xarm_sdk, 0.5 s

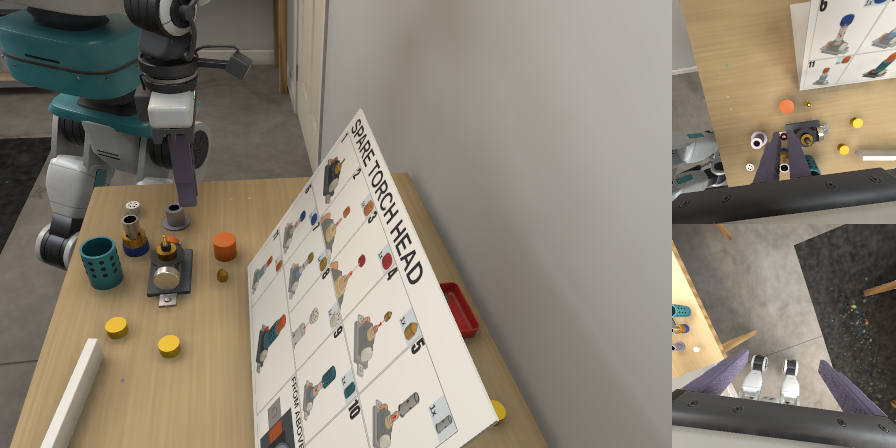R 439 -30 279, 0 0 -100, 0 -100 0, 128. L 379 465 110, 1 0 -100, 88 48 1, 13. Base. Camera 880 829 547, -75 -21 -63, -32 95 6
right.set_servo_cartesian([438.9, -29.6, 279.1, -179.9, 0.1, 0.0])
right.set_gripper_position(850)
left.set_servo_cartesian([379.0, 464.7, 110.4, 179.7, 0.3, 118.7])
left.set_gripper_position(83)
base.move(0.0, 0.0, 0.0)

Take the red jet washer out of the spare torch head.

right.set_servo_cartesian([439.0, -29.7, 278.8, -180.0, 0.0, 0.0])
left.set_servo_cartesian([341.5, 466.6, 33.6, 180.1, -0.1, 118.7])
left.set_gripper_position(0)
base.move(0.0, -0.1, 0.0)
